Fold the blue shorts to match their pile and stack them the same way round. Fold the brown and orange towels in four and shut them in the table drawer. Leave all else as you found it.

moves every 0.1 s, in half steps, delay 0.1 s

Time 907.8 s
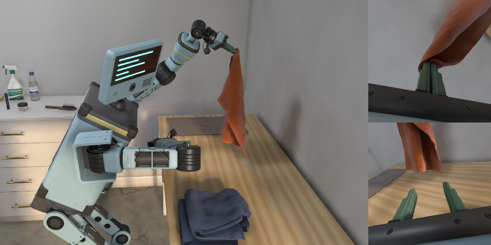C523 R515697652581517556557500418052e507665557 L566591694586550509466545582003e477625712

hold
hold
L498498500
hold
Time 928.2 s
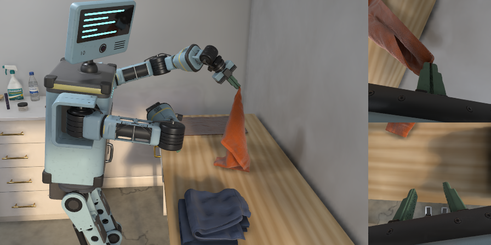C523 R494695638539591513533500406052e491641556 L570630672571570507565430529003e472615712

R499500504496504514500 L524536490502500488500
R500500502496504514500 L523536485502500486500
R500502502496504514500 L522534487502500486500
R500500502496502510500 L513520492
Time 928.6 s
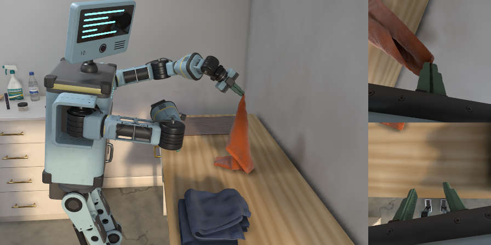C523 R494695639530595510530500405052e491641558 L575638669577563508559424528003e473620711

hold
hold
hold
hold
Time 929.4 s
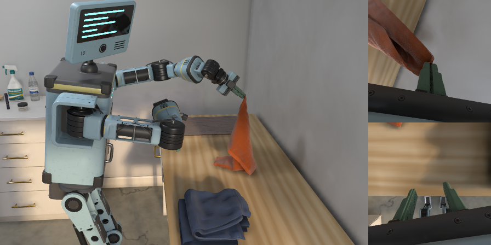C523 R494695639528595509530500405052e491641558 L576639669578562508558424528003e473621711

L495500493 B503503500
L493500493 B504504500
L491500491 B505505500
L492500489 B505506500
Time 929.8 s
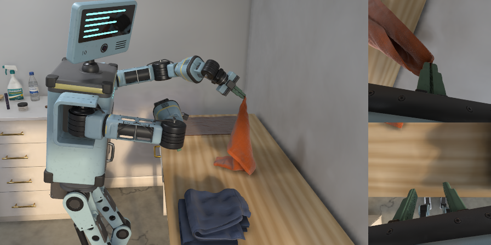C523 R495695641528595509530500405052e492641560 L576639669578562508558424528003e475620713

L490500486 B506506500
L488498484 B507507500
L487498482 B507508500
L487500482 B508509500
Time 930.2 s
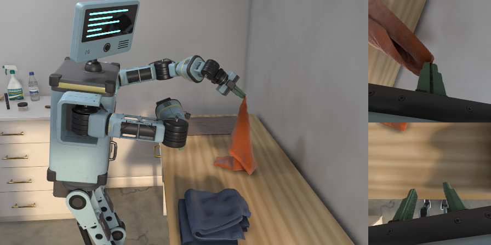C523 R498695644528595509530500405052e495641563 L576639669578562508558424528003e477620716

L485500481 B509509500
L483500479 B509510500
L484500475 B509510500
L482500475 B510510499
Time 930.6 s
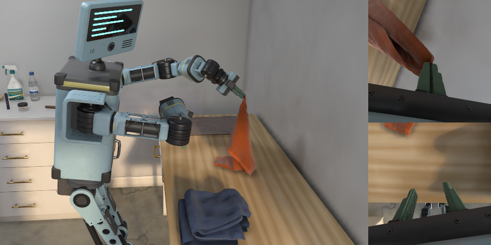C523 R502695650528595509530500405052e498641568 L576639669578562508558424528003e481620719

L481498477 B511511499
L482500475 B511512500
L481500477 B511512500
L480500475 B511512500
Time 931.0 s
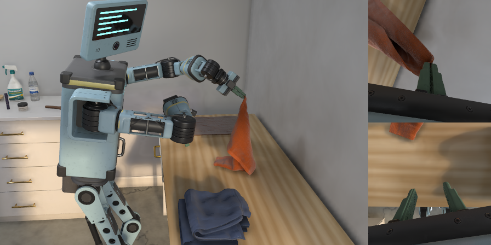C523 R506695654528595509530500405052e502641573 L576639669578562508558424528003e486620723

L480500473 B512512500
L478500472 B512512500
L480500473 B512512500
L480500473 B511513500
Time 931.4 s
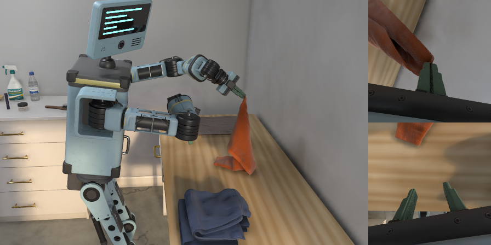C523 R510695660528595509530500405052e507641579 L576639669578562508558424528003e491619727

L478500472 B511513500
L478500474 B511512500
L480500475 B512512500
L482500475500498500500 B512511500
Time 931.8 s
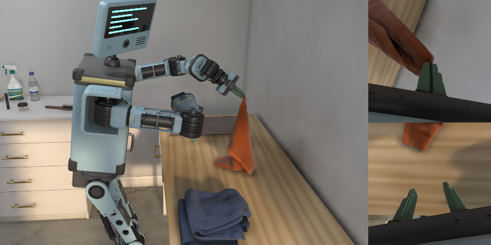C523 R514695666529595509530500405052e511641585 L575639669578562508558424528003e496619730

L482500475 B511511499
L482500475 B510511499
L481498477 B510511500
L481498479 B509510500
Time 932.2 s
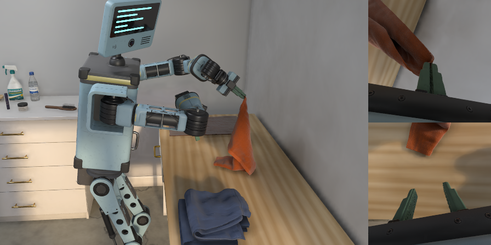C523 R518695671529595509530500405052e515641590 L576639668578562509558424529003e501618732

L485500479 B509510500
L485500479 B509509500
L487500482 B508508500
L487500482 B507507500
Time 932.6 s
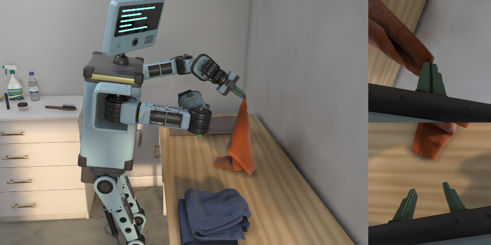C523 R522695675528595509530500405052e519641594 L576639669578562509558424529003e505618734

L486500484 B506507500
L488498486 B506507500
L492498489 B505506500
L493500491 B504504500
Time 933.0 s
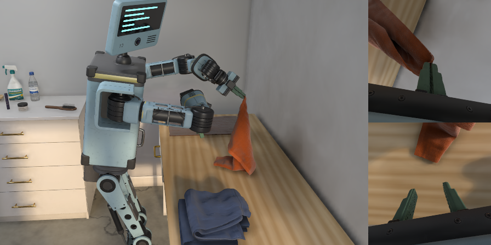C523 R524695679529595509530500405052e521641597 L576639669578562509558424529003e507617735

L493500491 B503503500
L493500491 B503503500
hold
L500500500
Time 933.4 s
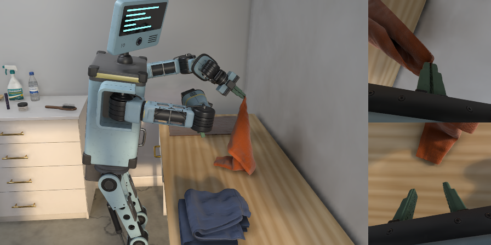C523 R525695680529595509530500405052e522641599 L576639668578562509558424529003e508617736

hold
hold
hold
hold
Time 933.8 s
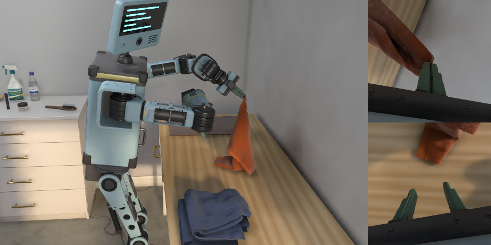C523 R525695680529595509530500405052e522641599 L576639668578562509558424529003e508617735

R513518508500512502497
R526534514499524506500
R532542517497528508500
R534540517497528506500
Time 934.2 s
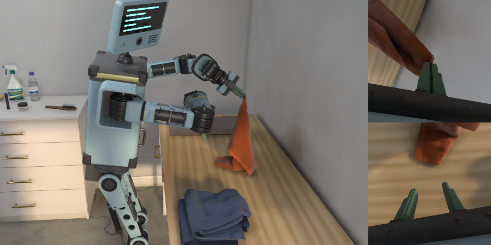C523 R530701682526597504516499401049e521645603 L576639668578562509558424529003e508617735

R532540517499530506500
R532538517499530506500
R532540517499528506500
R532540517499528506497
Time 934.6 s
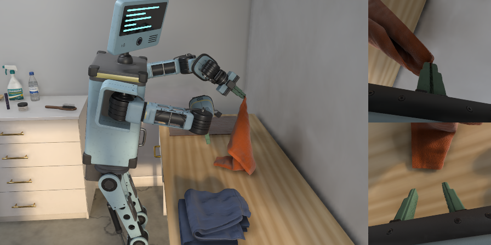C523 R537710686521598497494498400049e519650611 L576639668578562509558424529003e508617735

R531540519497528506497
R531538519497528506500
R531540519499528506500
R530536515499526504500
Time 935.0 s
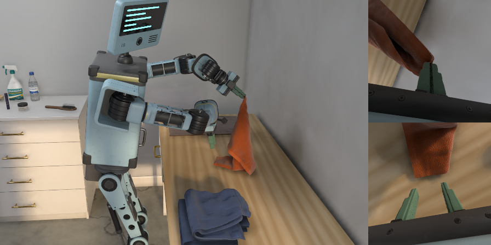C523 R544719690514599491473495404046e516654621 L576639668578562509558424529003e508617735

R517522509500516502500
R506506503
hold
R500500500500500500500
hold
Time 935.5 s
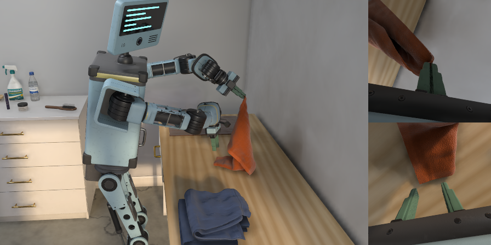C523 R546722691512599490466495406046e514655625 L576639668578562509558424529003e508617735

hold
hold
hold
R506514501500498500500
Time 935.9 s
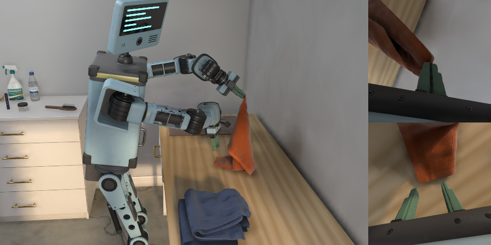C523 R546722692512599490466494406046e514655625 L576639668578562509558424529003e508617735

R511528506500496500500
R511534508500496500500e491506521
R511530508500496500497
R513530506500494500500
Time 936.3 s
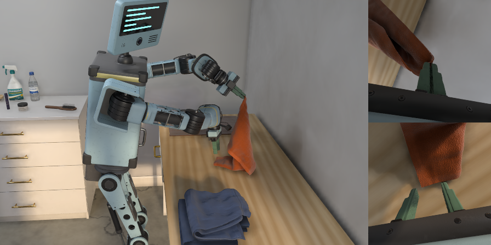C523 R548728693512599490469494405045e512657629 L576639668578562509558424529003e508617735

R513532506500494500500
R513532506500496500500
R511530508500496500500
R507520505
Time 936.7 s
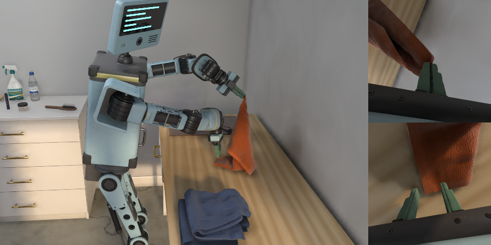C523 R551735694512599490472494404043e508660635 L576639668578562509558424529003e508617735

R502512502
R500508498
R500506500
R502506500
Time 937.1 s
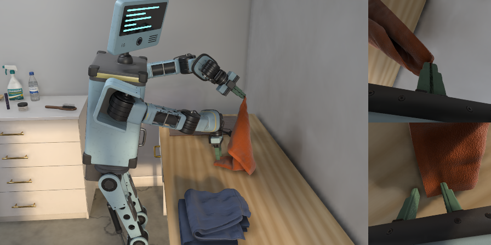C523 R551737694512599490472494404043e507660636 L576639668578562509558424529003e508617735

R500506500
R500506500
hold
hold
R499506496498500500492
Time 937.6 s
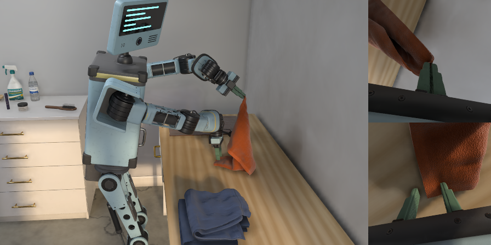C523 R552738695513599491473494404043e507661637 L576639668578562509558424529003e508617735

R497506491496500501484
R498504488
R496504485496500501490
R496504485494500501500
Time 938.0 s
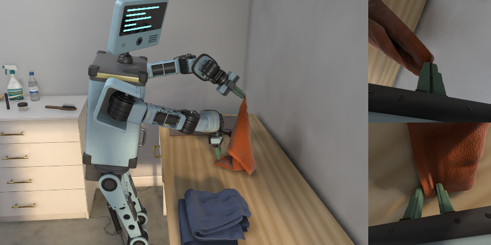C523 R551738694512599489473493404020e507661635 L576639669578562509558424529003e508617736

R498504488493500503492
R498504490493502503500
R499504494494500501495
R499504496496500501495
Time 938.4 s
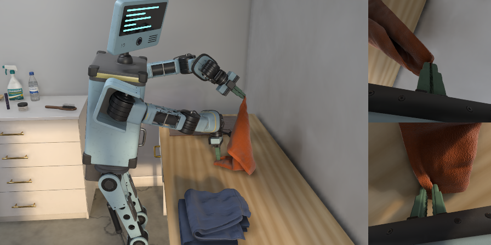C523 R551738691511598485473488405006e507660637 L576639668578562509558424529003e508617735

hold
hold
hold
R500504498500500500490
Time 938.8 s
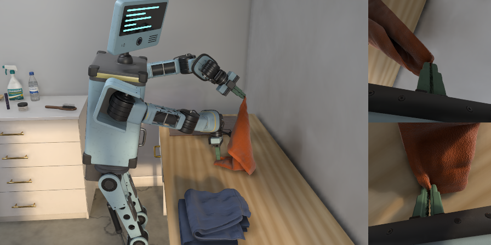C523 R551738691511598484473487405006e506660638 L576639668578562509558424529003e508617735

hold
hold
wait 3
R497496495504500499500 L500498500496498499500
R491486493509500497500 L500494502494496501500
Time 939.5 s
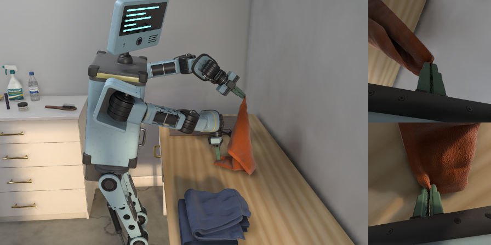C523 R550738691511598484473487404005e507661636 L576639668578562509558424529003e508617736

R491480493510502498500 L500492502494494501500
R491478495510502498500 L500492502492494501500
R489480494510500498500 L499494504492496501500
R487480492510498498500e520490450 L501494506492494501500
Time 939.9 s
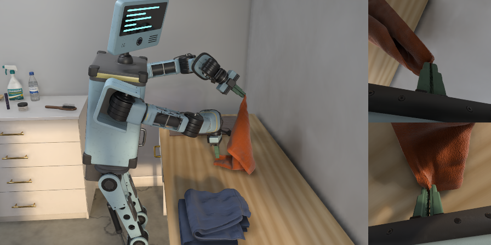C523 R548733690513599491472495404004e512660624 L575637669577563508557426535003e508617736

R482478487507492497500 L500492514486490502500
R475476480502486498500 L501488522479486505500
R471476479500484500500 L500486528477482506500
R471474479500482500500 L500486528477482506500
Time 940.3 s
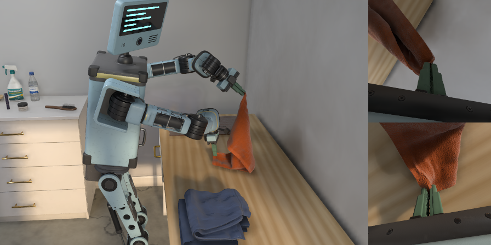C523 R543727686516599497481500402004e516658614 L575635673574567506555434551003e508618739

R471474479498482500500 L500486528477482506500
R471476477498482500500 L500486528475482506500
R471476479500482498500 L500486528475484506500
R471474479500482498500 L500486528477484506500
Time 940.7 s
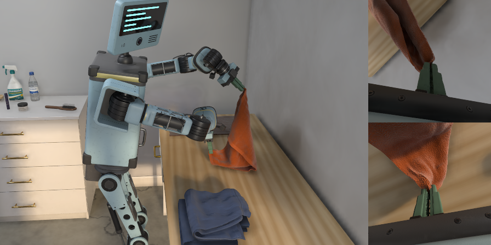C523 R538722682517599498493499400004e518655606 L575632679571571504551446567003e507619744

R471474479498482500500 L500484528477484506500
R471474477498482500500 L500484528477482506500
R471476479498482500500e506480473 L500486528477482506500
R473474480498482500500 L500486528477484506500
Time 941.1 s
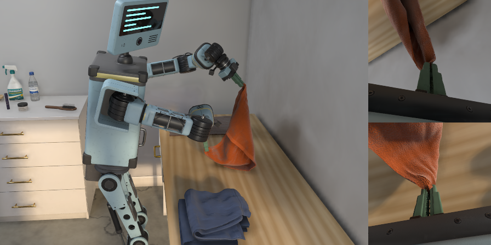C523 R531716677519598500506499400004e520652600 L575629685567574499544461581003e506620748

R471474479498482500500 L500486528475484506500
R471474477498480500500 L500488528477482506500
R484470475498480500500 L491494529478480509500
R492466472498480502500 L483500530480480513500
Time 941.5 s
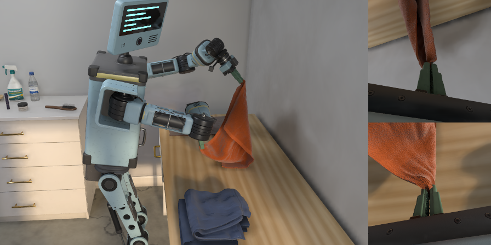C523 R525710672520598502520498402004e520648594 L575626691564577494534479592003e504621753

R497464469498480502500 L479506529481480515500
R499464469498478502500 L481504529482480513500
R498464471498478502500 L479504529482480513500
R498464471498480502500 L479504531481478515500
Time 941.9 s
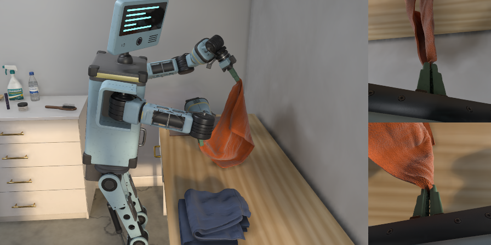C523 R525703666519598503535496407004e521643586 L571627697557582491521496598003e503623757

R499464469498480502500 L479504531481478515500
R498464471498478502500e497470465 L481506529484480514500e488502524
R498464471498478502500e495470465 L481506529482480513500e485494530
R498464471498480502500e493472465 L479504531481480515500e483494532
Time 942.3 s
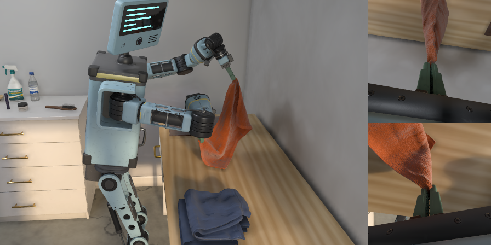C523 R524695659518598505550495413004e520637579 L566628704549586488505510599003e500624762

R499464469498480502500 L479504531481480515500e483496532
R499464469498478502500 L479504529482480513500e481494533
R499464469498478502500 L479504529482478513500e481498531
R498462471498480502500 L479502531481478515500
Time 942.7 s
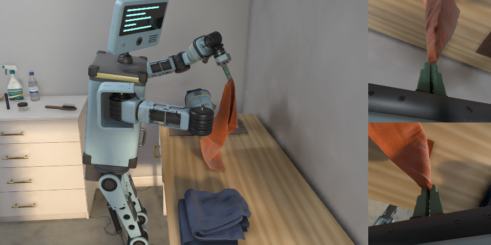C523 R524686652516599507564495424004e518632571 L561629711542589482486526596003e496623769

R496464471498480502500 L481506531481480515500
R499462469498478502500 L481506531481480515500
R499464469498478502500 L479504529482480513500
R499464469498480502500 L479502529482478513500
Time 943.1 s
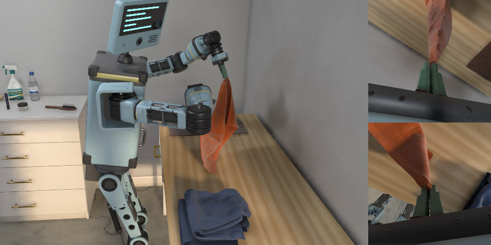C523 R524679646514599507574494433004e515628564 L557630717535590476470535589003e493626775

R496464471498480502500 L479504529481478515500
R498462471498478502500 L479506529481480515500
R504464476500478502500 L476510523487478516500e478502527
R511468481500478502500 L471512518491474517500e476492527
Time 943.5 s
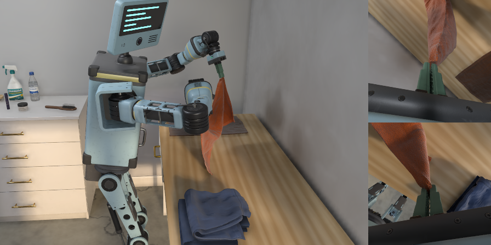C523 R524671640512599508584494446004e512624558 L552631723530590469453542577003e488628780

R512470486500478502500 L468512513493474517500e476494523
R512468486502478502500 L466512513493474517500
R512470486501478504500 L466516513493474519500
R514470486499476504500 L468516513491474519500
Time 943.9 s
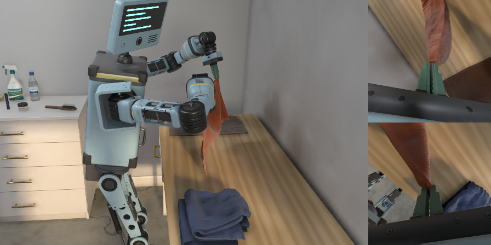C523 R526664636509599511592496461004e510622555 L545634726524592469433539564003e483627785

R514468486500476502500 L468514511491474519500
R512468486500478502500 L468514513493474519500
R512468486502478502500 L466514513493474517500
R512468486502478502500 L468514513493474517500
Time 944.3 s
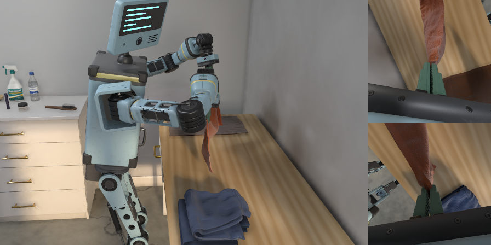C523 R529657633506599512597497477004e509620553 L538637729518593468418532547003e479629789

R512470486500478502500 L468514513493474519500
R512470486500478502500 L468514513493476519500
R512468486502478502500 L466514513493474519500
R513468484502476502500 L466514511493474519500
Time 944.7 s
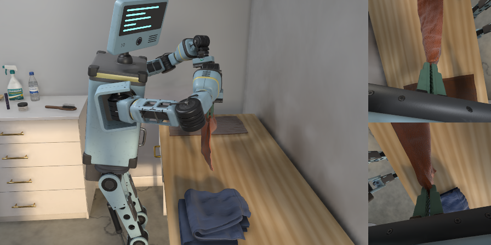C523 R532650630502599514600499493004e508619553 L531640732512593465407522528003e474631793

R512468486500476502500 L466512511493474517500
R512470486500480502500 L470512511494476515500
R507482493500488500500 L482508509494486511500
L493504503
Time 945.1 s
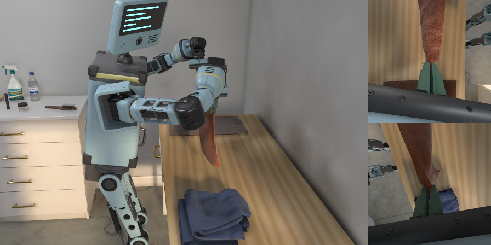C523 R535644627499599515600500509004e508617553 L524643734507592462401511510003e468632796

R500500500
hold
hold
R500500500
